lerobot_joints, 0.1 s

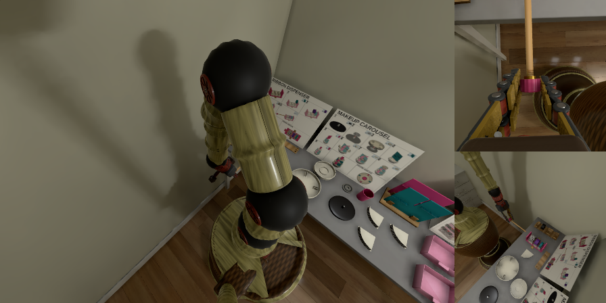R joints 14 1 33 136 103 -20 -32, 301 -165 104, -1 -35 -94, -100 -5 2, 28. Torso joints 249. Base. Camera 26 143 928, 40 -39 -83, -69 -72 0
{"j1.pos": 14.4, "j2.pos": 1.3, "j3.pos": 33.2, "j4.pos": 135.6, "j5.pos": 103.2, "j6.pos": -20.4, "j7.pos": -32.1, "grip.pos": 21, "t1.pos": 248.8, "forward.pos": 0.0, "left.pos": 0.0, "turn_left.pos": 0.0}

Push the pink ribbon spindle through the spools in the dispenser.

{"j1.pos": 14.6, "j2.pos": 0.4, "j3.pos": 43.6, "j4.pos": 128.7, "j5.pos": 95.3, "j6.pos": -19.0, "j7.pos": -23.8, "grip.pos": 17, "t1.pos": 248.9, "forward.pos": 0.0, "left.pos": 0.0, "turn_left.pos": 0.0}
